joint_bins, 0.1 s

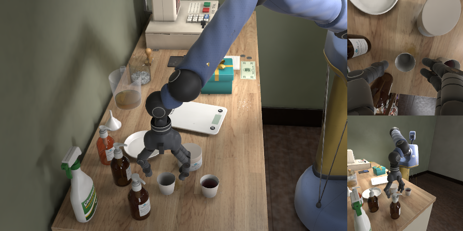R joints -42 130 -6 60 -53 50 2, 690 -956 85, 0 0 -100, 0 100 0, 83, tips 0 -54 177, 15 52 178, -15 52 178. Torso joints 664. Camera 1553 -844 973, -79 -7 -61, -5 100 -5

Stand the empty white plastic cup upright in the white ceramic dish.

127 127 129 129 129 126 129 123 128 129 128 128 127 128 128 127 128 128
